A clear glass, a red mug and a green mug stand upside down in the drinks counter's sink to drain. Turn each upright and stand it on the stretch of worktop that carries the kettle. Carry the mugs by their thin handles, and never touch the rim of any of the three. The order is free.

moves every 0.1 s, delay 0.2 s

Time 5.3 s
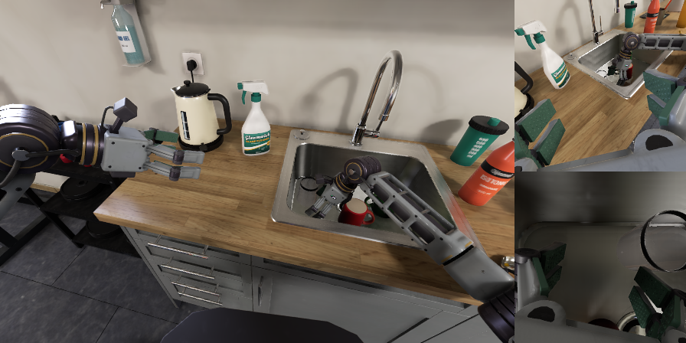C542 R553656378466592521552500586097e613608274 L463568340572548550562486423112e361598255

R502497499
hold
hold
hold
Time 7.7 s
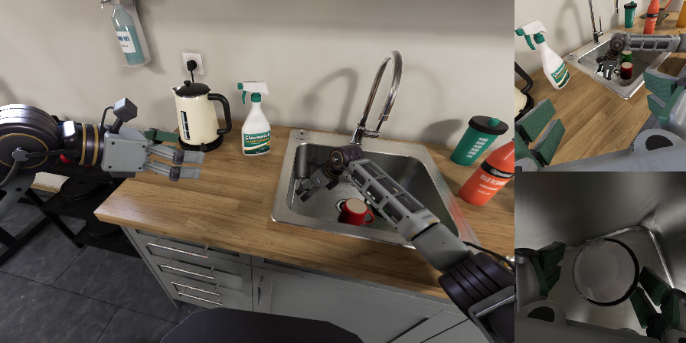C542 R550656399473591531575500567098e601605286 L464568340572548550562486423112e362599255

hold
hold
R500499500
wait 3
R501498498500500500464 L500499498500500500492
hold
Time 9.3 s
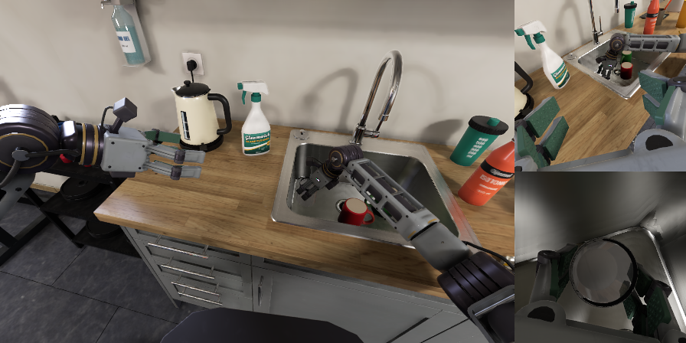C542 R550656399473591531575500567072e600604287 L463568340572548549562486423104e362599255

R505470490505496505500 L505495500492505495500
R506461485508494508500 L506495501489506493500
R505454482510493510500 L507495502487506492500
R503453479512492511500 L507495502486506491500
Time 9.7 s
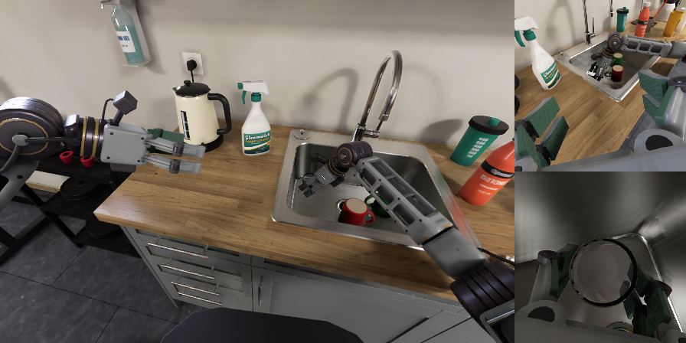C542 R551646396467587535572500569072e605605283 L465566340578548540556473422104e362598258

R500452479513491512500 L507495503486506491500
R498452480513492513500e515506477 L507496504486506492500
R495452481512493514500 L508496505486505492500
R491454482512493514500 L509497505486504491500
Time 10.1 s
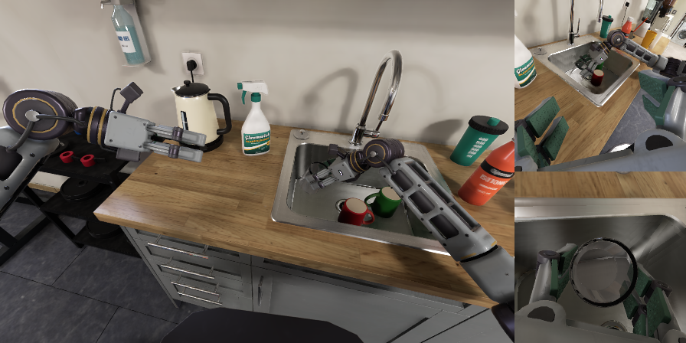C542 R551626388448573545563497577072e616606272 L467565342587544522544450425104e363597265

R488456482513494514500 L509498505486503491500
R485458482513495514500 L510498506485503492500
R483459483513496514500 L511498507485502491500
R480461484513497515500 L512499509486501491500
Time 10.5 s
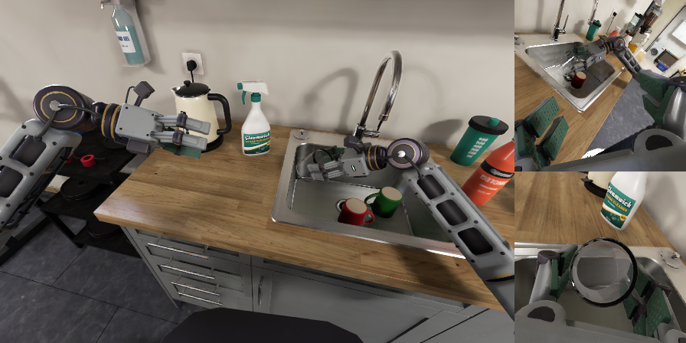C542 R547608380431551551557495582072e621609263 L471564345593535508532429437104e368600271

R478463484513498515500e487520488 L512500509486500491500
R477464485513500515500 L513499509486499491500
R476466486513501515500 L514500510486498490500
R477468486513502514500 L515499510486497490500
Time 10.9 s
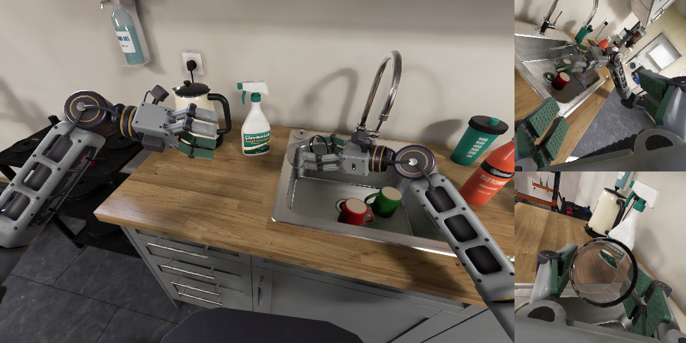C542 R538591373421525556556491583072e619616256 L476564350597523500520413454104e373604277

R477469486513503514500 L515500510487495490500
R476470487513503514500 L516499509488494490500
R476471488513504514500 L516500509489493489500
R476472488513505514500 L516499509490492489500
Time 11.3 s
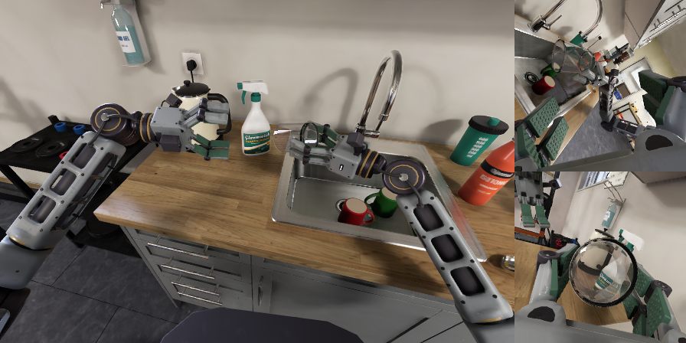C542 R527578368421496561561487578072e611624251 L483564355600508501508404474104e379609279

R478475489512505513500 L514499508492492490500
R481478490510505511500 L512498506494493492500
R486482492508504508500e472511498 L509498503495495494500
R491488494505502505500 L506498501497496496500
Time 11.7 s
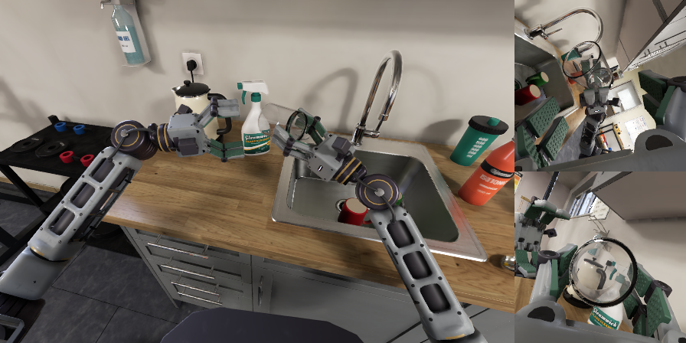C542 R517567364429470563569487571072e597633248 L489565359599493512494401489104e384615277

R495493496503501503500 L504499500499497498500
hold
R500498499
hold
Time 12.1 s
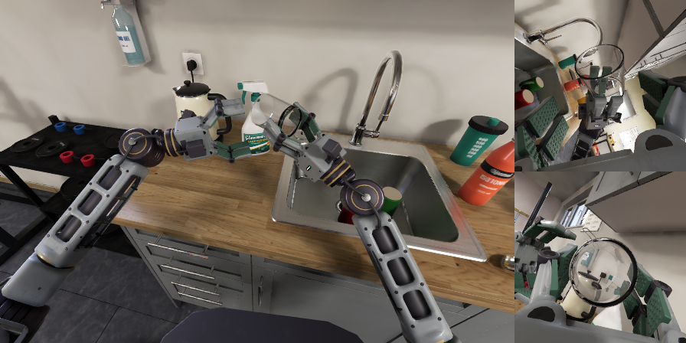C542 R514563362434460564573487567072e589636247 L492565360598488517490401492104e386617275

hold
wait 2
L501497498
L501496497
hold
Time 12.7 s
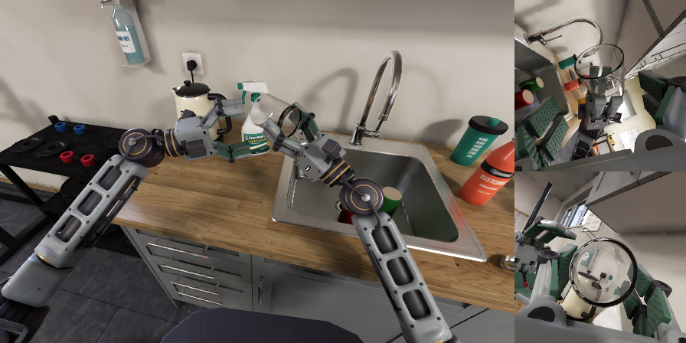C542 R514563362434460563572487568072e589636247 L492565360598488517490401492104e386617275

hold
hold
L505497500
L511494501
L518492503500501500500
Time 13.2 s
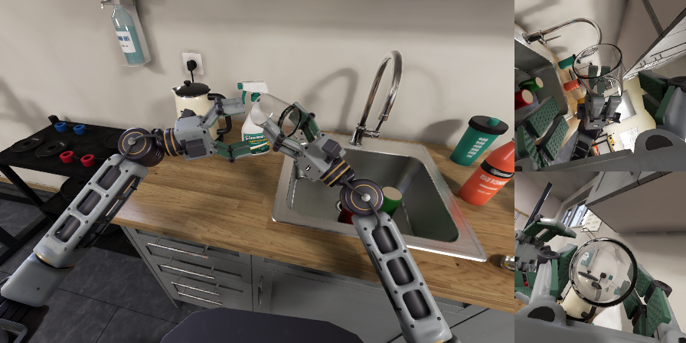C542 R514563362434460563572487568072e589636247 L492564360598488517490401492104e385617275

L523490504
L524492503
L523494502e515501514
L522495502e516502513
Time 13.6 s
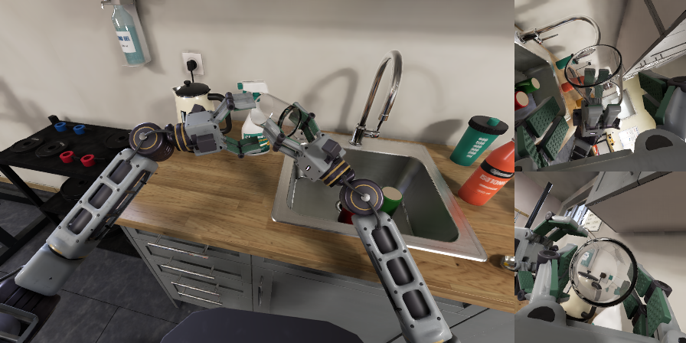C542 R514563362434460564573487568072e589636247 L499561362598488516489401492104e389616281

L520496502e513499513
L516497501500500500500
L511497500
hold
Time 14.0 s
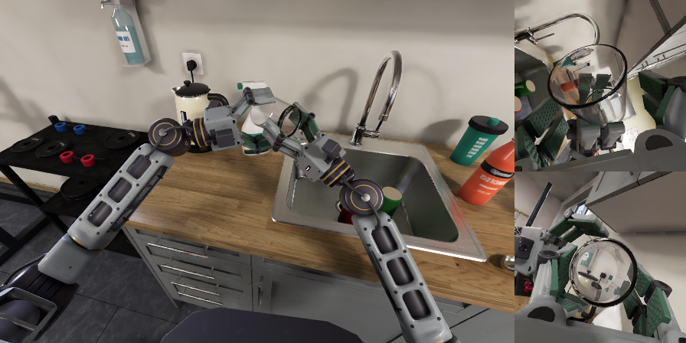C542 R514563362434460563573487568072e589636247 L508560363598488516489401492104e394616287

hold
L500499498
hold
L501499499500500500460
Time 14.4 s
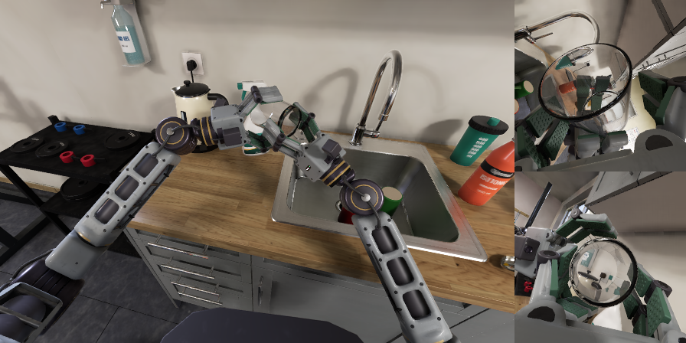C542 R514563362434460563572487568072e589636247 L511559364598488516489401492104e396615288

L500498499500500500460
L500498498500500500461
hold
hold
hold
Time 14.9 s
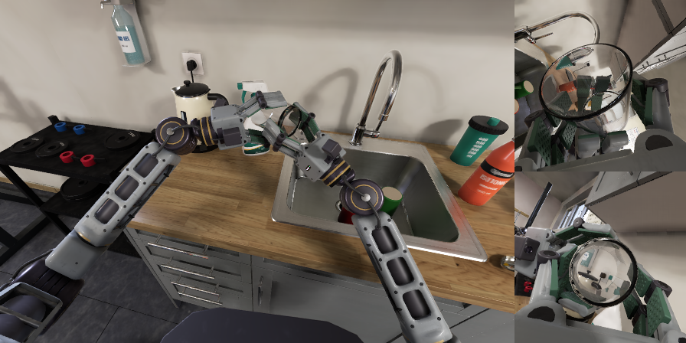C542 R514563362434460563573487568072e589636247 L511559364598488517489401493075e396615288

hold
hold
R500499498500500500522
R501499498
hold
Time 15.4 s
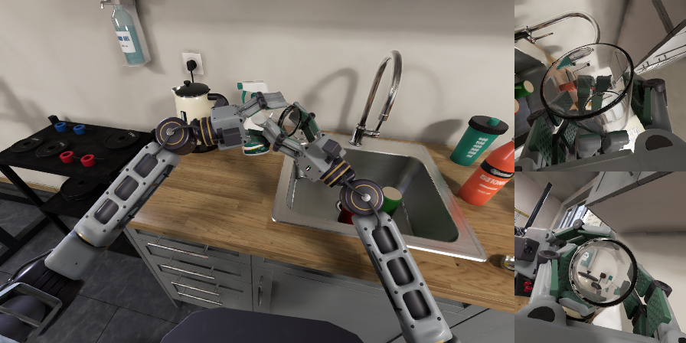C542 R514563362434460563573487568072e589636247 L511560364598488517489401493075e396615288

R502499498
R503499496
R505498493 L500498499
R510499489 L499500500502500501500
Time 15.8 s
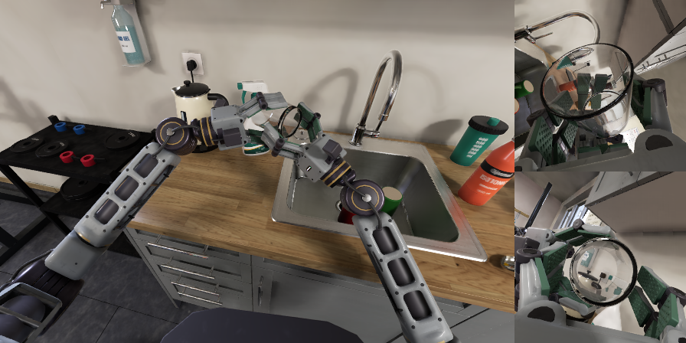C542 R514563362434460563573487568095e589636246 L511560364598488516489401493075e396615288

R515500487499499499500 L498502500503500503500
R521505487497499496500 L496506501505500507500
R526509488496499493500 L493510503508500510500
R529516492494498490500 L491514504510500513500
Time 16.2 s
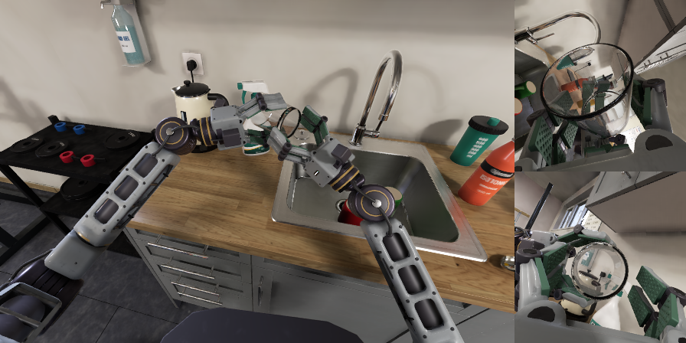C542 R518564358433461563572487568095e593636242 L510560364598490516491401490075e395615288

R531520497492497488500 L490516505511500514500
R532524501491497486500 L489516506512500515500
R533526503491497485500 L488516506513500515500
R534527503490496485500 L488518505512500515500
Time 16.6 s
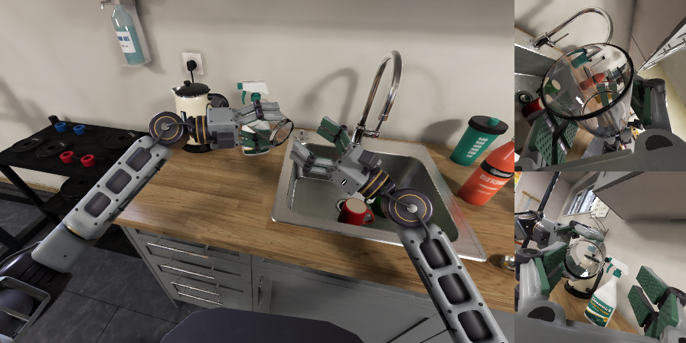C542 R530571355427477564568483572095e607631236 L507567366599506516510403476075e390610290

R534528503490496485500 L488518505512500514500
R534529504490497484500e524479502 L487518506513499514500
R535529504490497484500 L487519506513499514500
R535530504489496485500 L487519506513499514500
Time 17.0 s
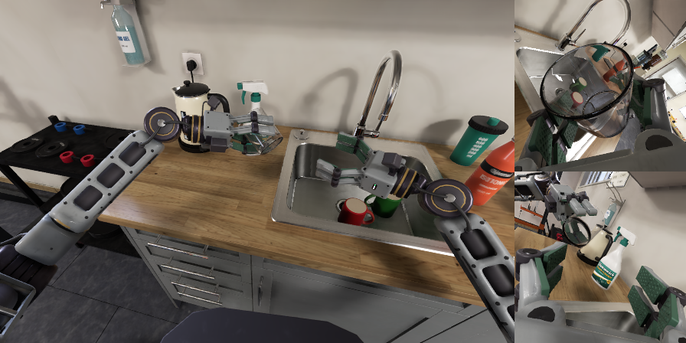C542 R545584357421504561559480578095e621621234 L501575369595524519530414459075e385604291

R535531504489496485500 L487520506513499514500
R535531504489496485500 L487521506513499514500
R535532504490496484500 L486520506513498513500
R534532504490496484500 L487520506513498513500
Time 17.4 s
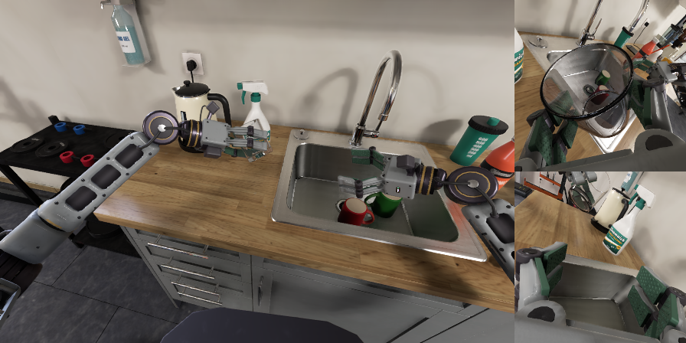C542 R561597359422531554550480584095e630612236 L496585373588540527548433444075e380600290

R533532504489496485500 L487521505513498513500
R533532504489496485500 L487521505514498513500
R532532504489496485500 L487521506514497513500
R531532504489496485500 L487522505514497513500
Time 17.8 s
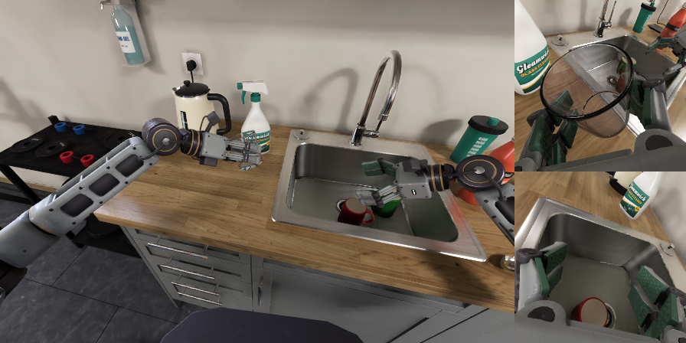C542 R576612361429556542540484590095e635603241 L490595376577550539561456434075e376598287

R531532504489496485500 L488521505513497512500
R530531505490496485500 L490522504512498511500
R528530504490496486500 L491521503510498509500
R523525503491497488500 L493519502507498506500
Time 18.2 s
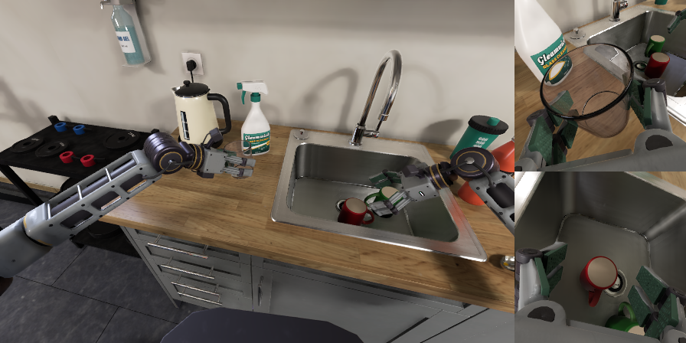C542 R591627363441576526531491595095e635599249 L485606379565555553570484431075e373597284

R518519503493497490500 L496516501504499504500
R512513502496498492500 L498511499502500502500
R507508500498499495500 L499506498
L499501498
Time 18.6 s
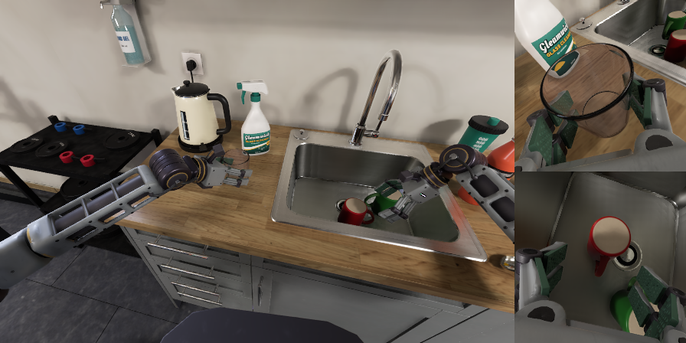C542 R601639365455588512524499597095e633597258 L482615381558555561573499432075e373599281

R500499499500500499500 L499499499
hold
hold
hold
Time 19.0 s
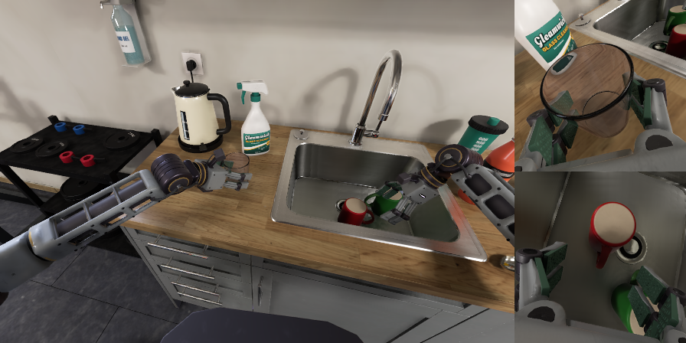C542 R603642366458590510523500597095e632597259 L482617381557555561573500432075e373600281

hold
L499497499
R499498499
hold
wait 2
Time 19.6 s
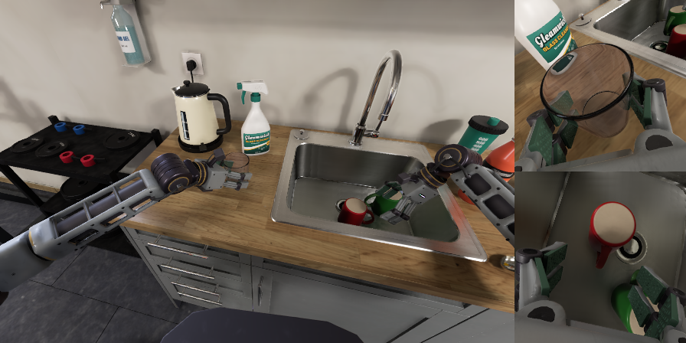C542 R603642366459591510524500597095e632597259 L482617381557555561573500432075e373600281

L499499499
L499501498
L499503498
L500504499
L500504499
L500499499500500500500
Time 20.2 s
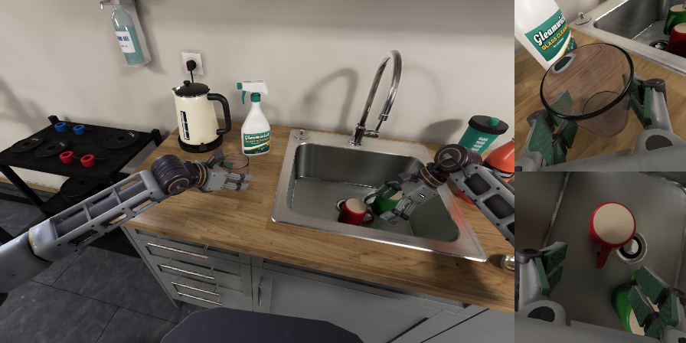C542 R603642366459591510524500597095e632597259 L482618381557555561573500432075e373600280

hold
hold
hold
hold
